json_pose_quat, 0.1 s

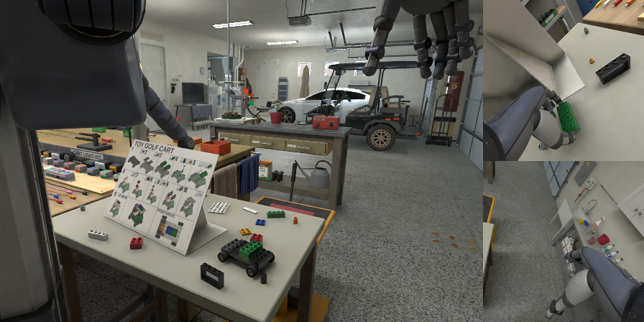R 442 -315 486, 0 0 -100, 100 0 0, 96, tips 15 -12 123, 21 106 124, 4 106 125, -13 107 122, -28 104 102. L 255 529 27, 4 0 -100, 81 58 3, 37, tips 15 -12 124, 15 -84 125, 7 -44 65, -10 -41 57, -21 -41 52. Base. Camera 83 -595 458, 39 89 -25, 92 -40 1
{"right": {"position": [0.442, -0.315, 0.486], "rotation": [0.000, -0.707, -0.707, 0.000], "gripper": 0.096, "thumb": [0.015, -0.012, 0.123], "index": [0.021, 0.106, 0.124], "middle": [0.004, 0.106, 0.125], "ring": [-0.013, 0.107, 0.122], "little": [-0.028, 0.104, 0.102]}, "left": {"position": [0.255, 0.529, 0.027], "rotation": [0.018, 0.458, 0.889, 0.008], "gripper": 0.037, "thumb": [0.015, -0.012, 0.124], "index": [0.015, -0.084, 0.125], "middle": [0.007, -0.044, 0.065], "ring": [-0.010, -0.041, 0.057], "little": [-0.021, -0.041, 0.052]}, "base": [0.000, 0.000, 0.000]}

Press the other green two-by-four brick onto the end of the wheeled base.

{"left": {"position": [0.289, 0.505, 0.048], "rotation": [0.064, 0.483, 0.873, 0.016], "gripper": 0.022, "thumb": [0.018, -0.049, 0.115], "index": [0.019, -0.045, 0.116], "middle": [0.007, -0.045, 0.063], "ring": [-0.010, -0.042, 0.057], "little": [-0.021, -0.041, 0.051]}}
